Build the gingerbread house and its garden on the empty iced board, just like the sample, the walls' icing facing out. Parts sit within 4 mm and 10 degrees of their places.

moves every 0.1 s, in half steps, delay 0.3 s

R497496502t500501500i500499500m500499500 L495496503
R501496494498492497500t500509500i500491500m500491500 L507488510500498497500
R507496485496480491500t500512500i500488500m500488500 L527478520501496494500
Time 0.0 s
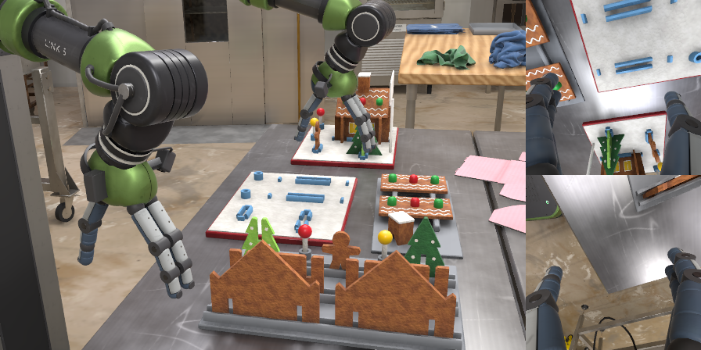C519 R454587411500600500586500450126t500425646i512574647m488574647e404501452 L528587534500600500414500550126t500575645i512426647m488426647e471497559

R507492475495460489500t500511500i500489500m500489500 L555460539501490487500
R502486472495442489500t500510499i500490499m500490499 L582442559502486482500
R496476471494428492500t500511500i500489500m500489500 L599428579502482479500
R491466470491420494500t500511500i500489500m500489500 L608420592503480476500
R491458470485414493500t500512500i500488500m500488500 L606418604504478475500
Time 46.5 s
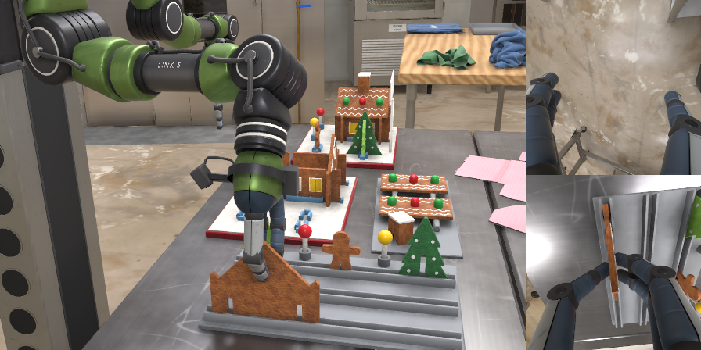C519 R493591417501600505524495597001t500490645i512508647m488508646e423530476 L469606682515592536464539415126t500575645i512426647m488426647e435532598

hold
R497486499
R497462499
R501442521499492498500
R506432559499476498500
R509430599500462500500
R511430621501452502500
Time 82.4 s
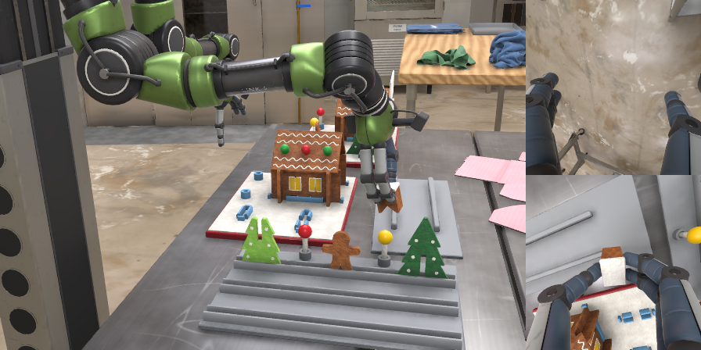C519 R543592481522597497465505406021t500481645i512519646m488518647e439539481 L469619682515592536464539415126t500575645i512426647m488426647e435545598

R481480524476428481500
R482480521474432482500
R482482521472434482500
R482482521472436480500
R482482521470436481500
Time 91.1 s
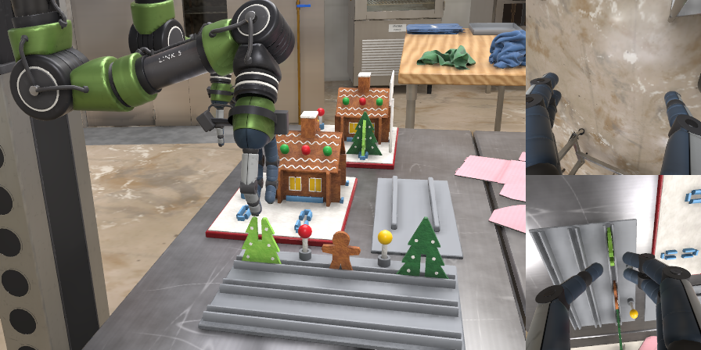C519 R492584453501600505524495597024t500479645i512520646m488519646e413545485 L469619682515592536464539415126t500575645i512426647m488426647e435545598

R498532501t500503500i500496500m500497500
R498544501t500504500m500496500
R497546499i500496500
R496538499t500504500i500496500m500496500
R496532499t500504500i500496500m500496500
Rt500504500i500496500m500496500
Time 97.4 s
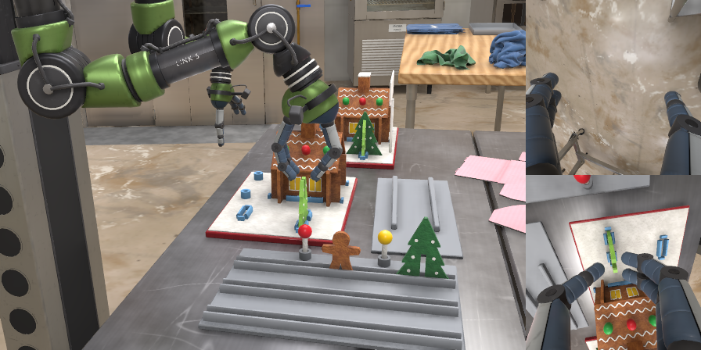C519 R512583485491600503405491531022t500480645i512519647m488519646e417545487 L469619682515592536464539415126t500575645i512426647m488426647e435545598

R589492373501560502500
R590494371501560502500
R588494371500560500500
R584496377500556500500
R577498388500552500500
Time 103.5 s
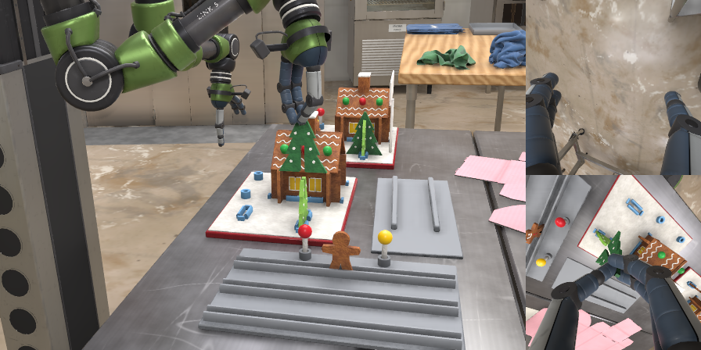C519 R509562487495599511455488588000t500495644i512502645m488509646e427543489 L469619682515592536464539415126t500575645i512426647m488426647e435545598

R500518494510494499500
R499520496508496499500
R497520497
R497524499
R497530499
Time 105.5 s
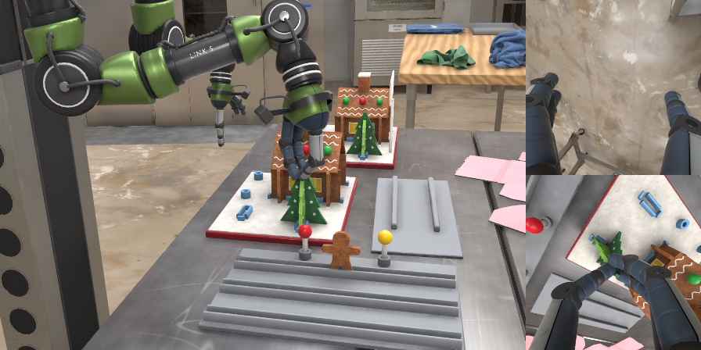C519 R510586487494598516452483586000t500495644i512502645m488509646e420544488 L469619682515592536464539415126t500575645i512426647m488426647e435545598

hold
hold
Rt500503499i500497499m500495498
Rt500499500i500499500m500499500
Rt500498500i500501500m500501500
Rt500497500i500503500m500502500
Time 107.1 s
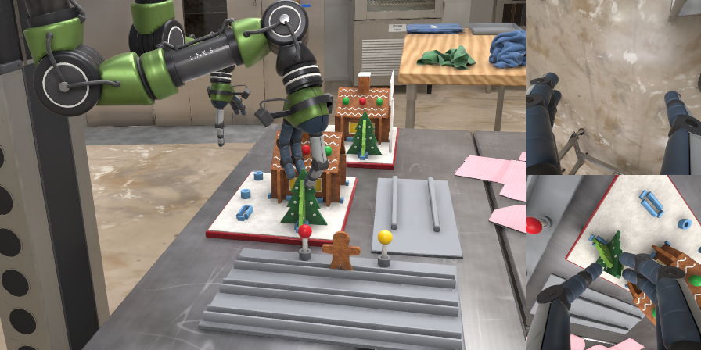C519 R510586487494598516452483586022t500478646i512516647m488518647e420544488 L470619682515592536464539415126t500575645i512426647m488426647e435545598

R516468426494538500500
R525494396491554499500
R529518377489564500500
R532530368487570500500
R530530375488568502500
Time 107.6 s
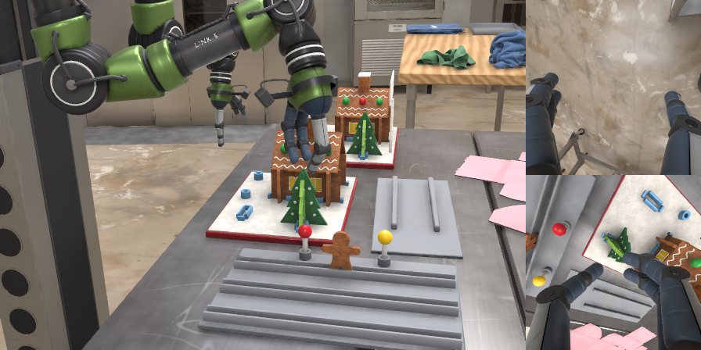C519 R513578476497599514469486594024t500479645i512520647m488520647e425543486 L469619682515592536464539415126t500575645i512426647m488426647e435545598

R526530387490560501500
R521526410491548503500
R515522433492534503500
R509516459494522502500
hold
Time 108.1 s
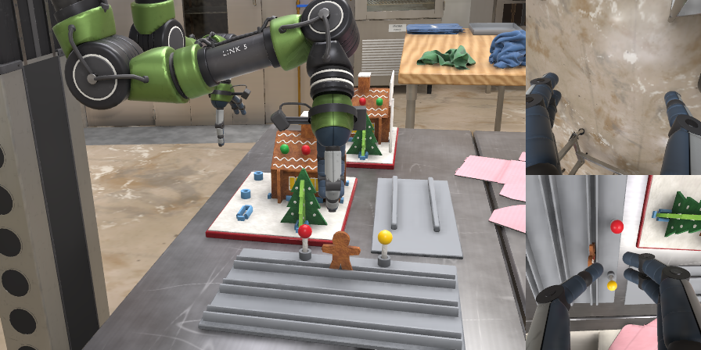C519 R520585451501600507515493599024t500479645i512520647m488520647e437540481 L469619682515592536464539415126t500575645i512426647m488426647e435545598

hold
R497500499
hold
hold
R497518499
R497538499t500503500i500496500m500496500
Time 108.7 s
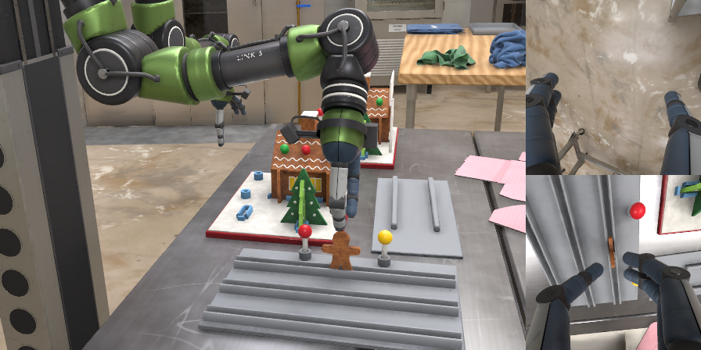C519 R521587446501600504524496597024t500479645i512520647m488520647e441538479 L469619682515592536464539415126t500575645i512426647m488426647e435545598

R497552499t500504500i500495500m500495500
R500552500501500497500t500504500i500495500m500495500
R498546501t500504500i500495500m500495500
R498536501t500504500i500495500m500495500
R497522499t500504500i500495500m500495500
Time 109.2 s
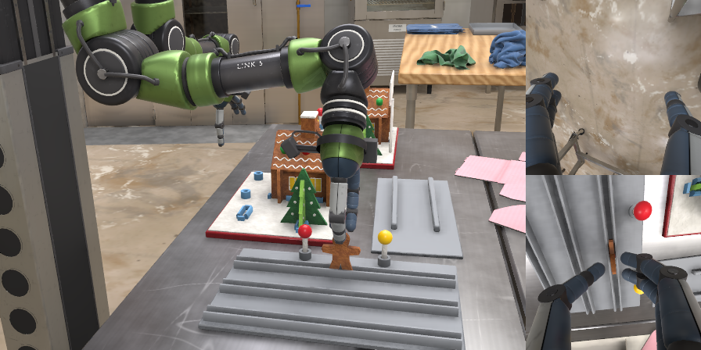C519 R521594446501600505524495597017t500482645i512516647m488516647e441538479 L469619682515592536464539415126t500575645i512426647m488426647e435545598

R497510499t500504500i500495500m500495500
Rt500504500i500495500m500495500
Rt500504500i500495500m500495500
Rt500499500i500495500m500495500
Rt500503499i500497499m500497499
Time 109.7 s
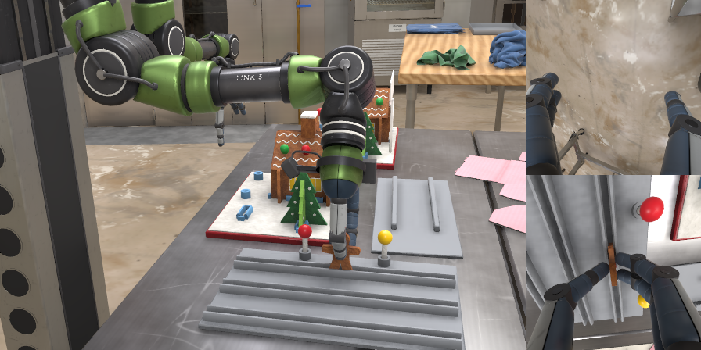C519 R521599446501600505524495597005t500488645i512509647m488510647e440539479 L469619682515592536464539415126t500575645i512426647m488426647e435545598

Rt500508496i500495497m500495497
Rt500512494i500494496m500494496
Rt500511495
Ri500492497m500493497
Rt500509497m500492497
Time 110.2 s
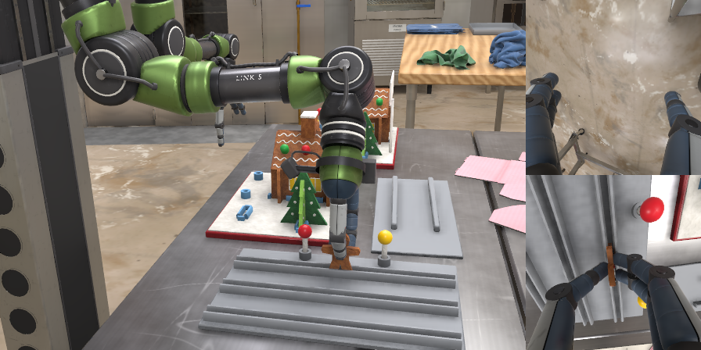C519 R521599446501600505524495597002t500489645i512507647m488507646e440539479 L469619682515592536464539415126t500575645i512426647m488426647e435545598

hold
R497484499
R499460498
R488434515500486500500
R469418545500464500500
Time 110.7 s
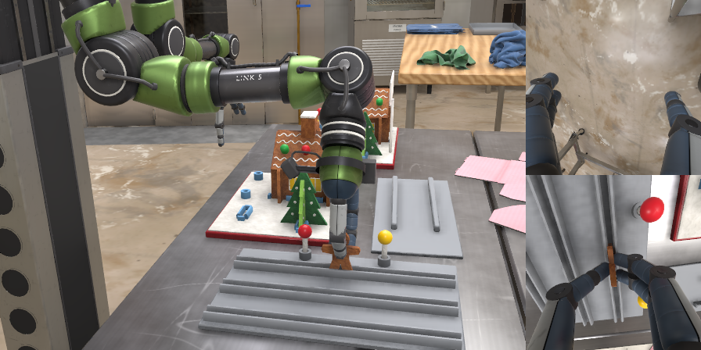C519 R521599446501600505524495597001t500489645i512507647m488508646e440539479 L469619682515592536464539415126t500575645i512426647m488426647e435545598

R448420574500438500500
R435436593500424500500
R430464601500416500500
R429494604501412502500
R429516604501410502500
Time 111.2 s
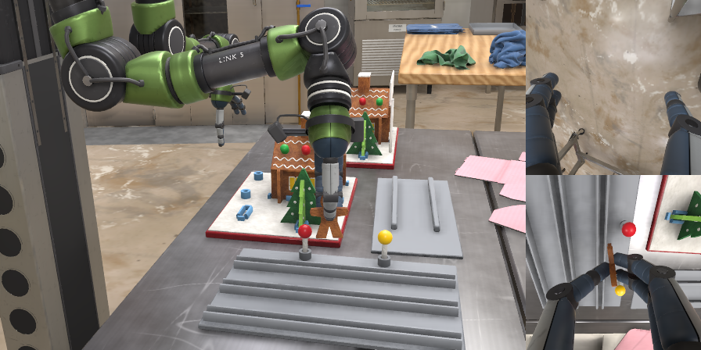C519 R515584456500600505496495600001t500489645i512507647m488508646e429542483 L469619682515592536464539415126t500575645i512426647m488426647e435545598

R429528604500412500500
R429530604502412499500
R427530604502412499500
R430528601502414499500
R433528594502420499500
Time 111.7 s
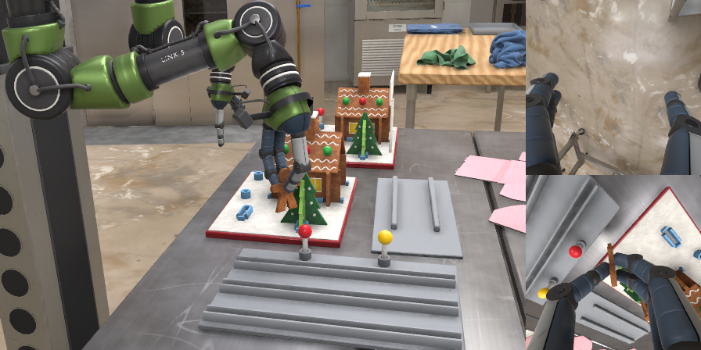C519 R499586478497600503436496577001t500489645i512507647m488508646e405545487 L469619682515592536464539415126t500575645i512426647m488426647e435545598

R445524579502434499500
R457518560502450499500
R474512539503468501500
hold
hold
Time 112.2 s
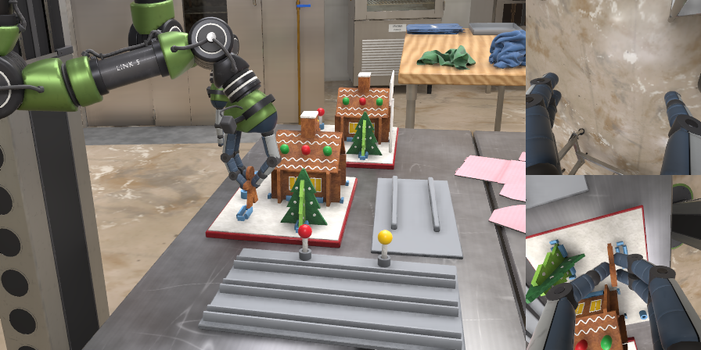C519 R486592497495600500405496532001t500489645i512507647m488508646e388543483 L469619682515592536464539415126t500575645i512426647m488426647e435545598

hold
R497500499502500499500
hold
hold
R497508499503502501500
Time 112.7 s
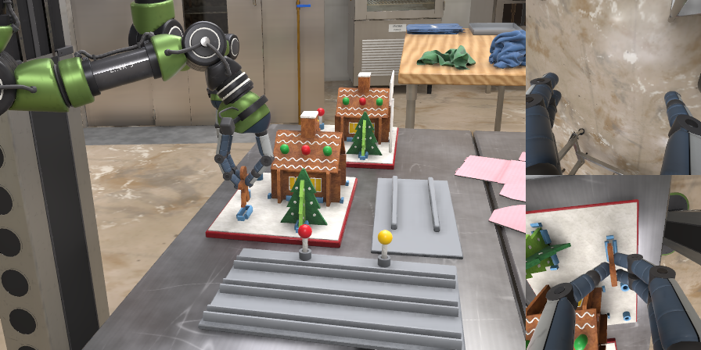C519 R485592499495600501403495525001t500489645i512507647m488508646e387543482 L469619682515592536464539415126t500575645i512426647m488426647e435545598

R497516499
R497520499503502501500
R497520499
R497520499
R497520499
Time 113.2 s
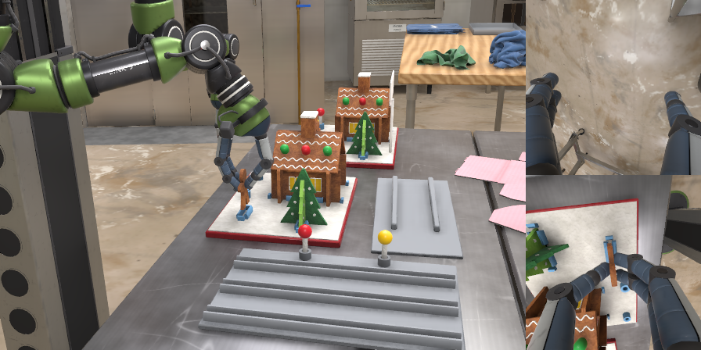C519 R485594499494600502403494525001t500489645i512507647m488508646e387543482 L469619682515592536464539415126t500575645i512426647m488426647e435545598

hold
R497508499
hold
hold
hold
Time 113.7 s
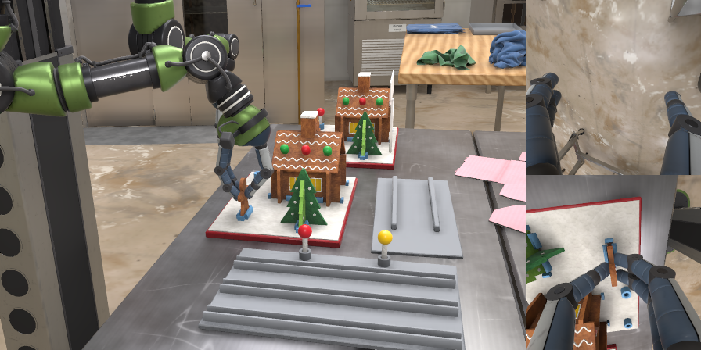C519 R484598499494600503404494526001t500489645i512507647m488508646e387543482 L469619682515592536464539415126t500575645i512426647m488426647e435545598

R499498498t500505498i500496498m500496498
Rt500501500i500499500m500499500
Rt500498500i500502500m500502500
Rt500497500i500503500m500503500
Rt500496500i500504500m500504500
R497494499t500501500i500499500m500499500
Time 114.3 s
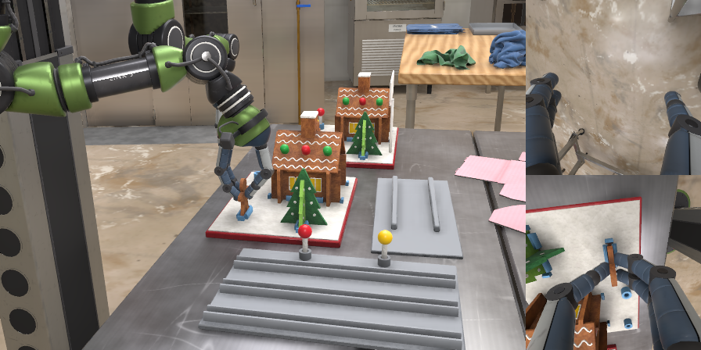C519 R485598499494600503404494526003t500489645i512508647m488508647e387543482 L469619682515592536464539415126t500575645i512426647m488426647e435545598

R497474499t500492500i500509500m500509500
R499450498500502500500t500494500i500509500
R511434488500512500500t500494500
R525430474500524500500i500504500
R551444452500544500500t500492500i500509500m500509500
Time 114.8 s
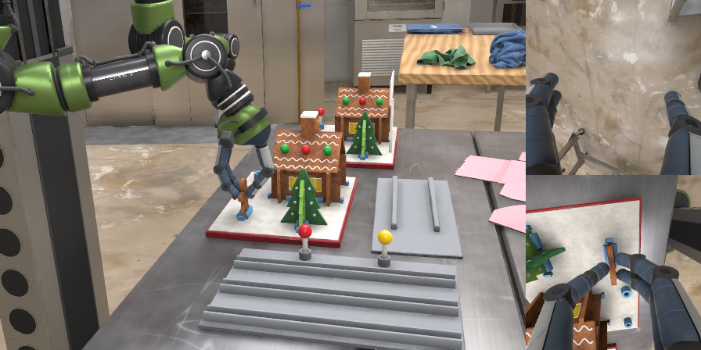C519 R484596499494600503404494526013t500483645i512513647m488514647e387543482 L469619682515592536464539415126t500575645i512426647m488426647e435545598

R572458434497560499500
R588472418497574499500
R594476412497580497500
R596484411495582498500
R594492412495582498500
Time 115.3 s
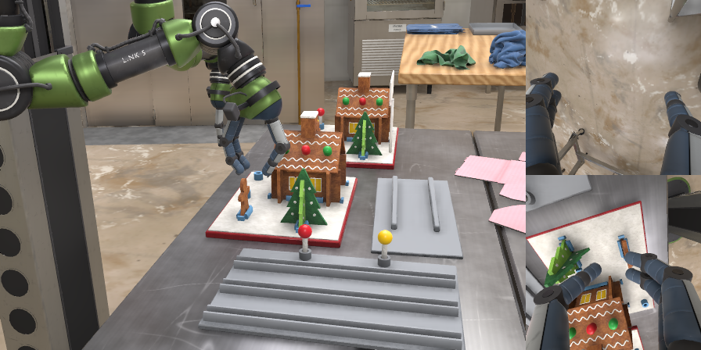C519 R494584491496600504414494551035t500474645i512525647m488525647e400545486 L469619682515592536464539415126t500575645i512426647m488426647e435545598

R594508412496582499500
R594520412496582499500
R594530412496582499500
R592530412494580500500
R586528419496574499500
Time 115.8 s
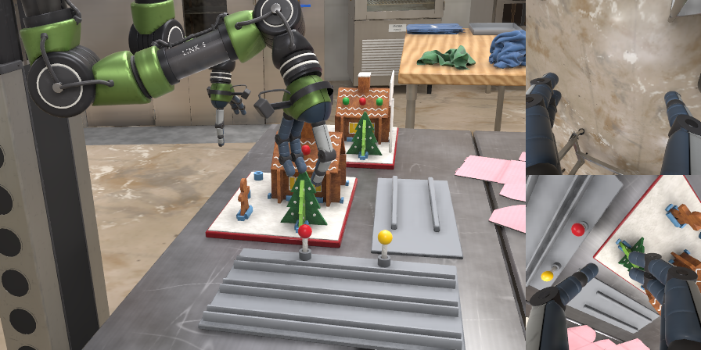C519 R515582472499600504459496591038t500472645i512527647m488527647e426543486 L469619682515592536464539415126t500575645i512426647m488426647e435545598

R575524429496564499500
R555518445496550499500
R537512461497534499500
R518504479497520499500
hold
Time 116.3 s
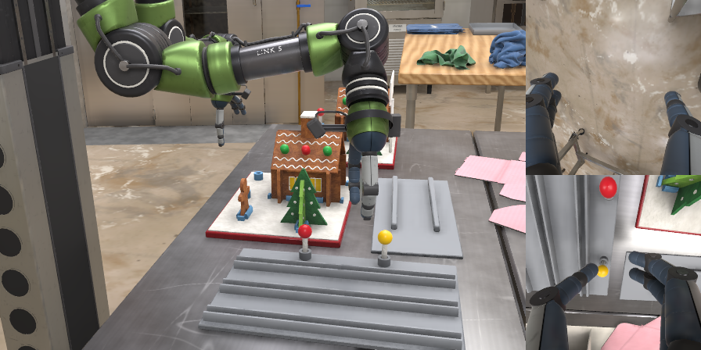C519 R534589455500600501513499599038t500472645i512527647m488527647e452533481 L470619682515592536464539415126t500575645i512426647m488426647e435545598

hold
hold
hold
R500514500t500504500i500494500m500495500
R500528500
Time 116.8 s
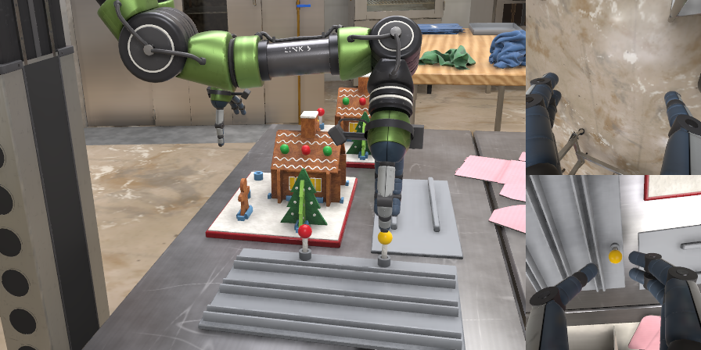C519 R538590452500600500525500597038t500472645i512527647m488527647e456531480 L469619682515592536464539415126t500575645i512426647m488426647e435545598

R498536501t500504500i500494500m500495500
R497536499t500504500i500494499m500495500
R497530499t500504501i500494500m500495500
R497526499t500504500i500494500m500495500
Rt500505500i500495500m500495500
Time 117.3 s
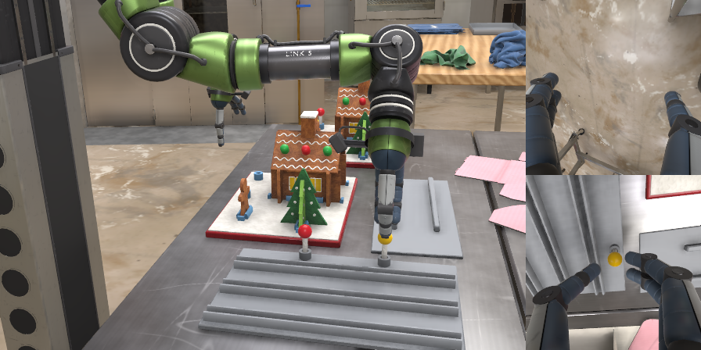C519 R538595452500600500525500597029t500476645i512521647m488522647e457530480 L469619682515592536464539415126t500575645i512426647m488426647e435545598

Rt500505500i500494500m500495500
Rt500505500i500494500m500495500
Rt500499500i500499500m500495500
Rt500503499i500498499m500498499
Rt500508497i500495498m500496498
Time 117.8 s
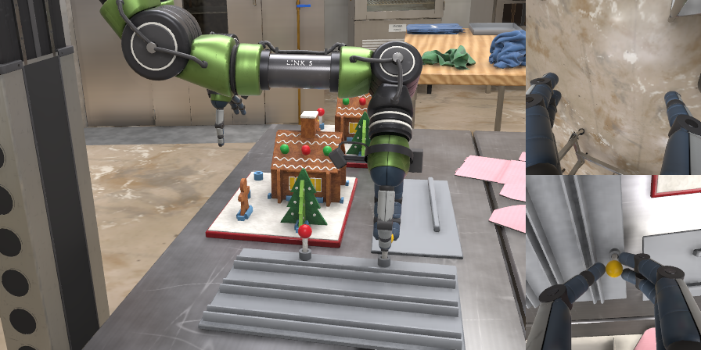C519 R538599452500600500525500597016t500482646i512514647m488516647e458530480 L469619682515592536464539415126t500575645i512426647m488426647e435545598

R497500499t500511496i500493497m500495497
Rt500508497i500494498m500495498
Rm500494498
Rt500507498i500493498
Rm500493498
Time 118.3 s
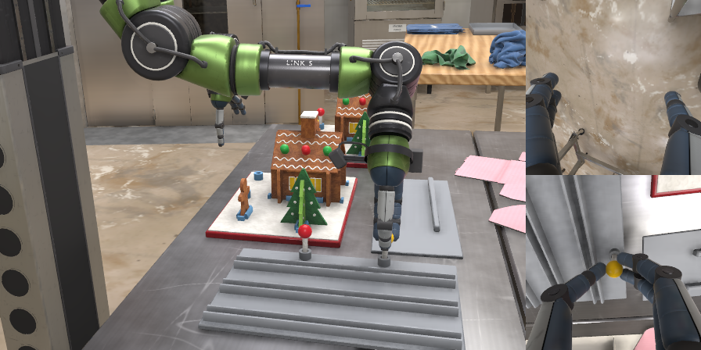C519 R538599452500600500525500597013t500484645i512513647m488515647e458530480 L469619682515592536464539415126t500575645i512426647m488426647e435545598

hold
R497486499t500508497i500493497
R497460499t500509497
R483438519500492500500
R457426553500476500500
R431424586501462502500t500510496i500492497m500492497
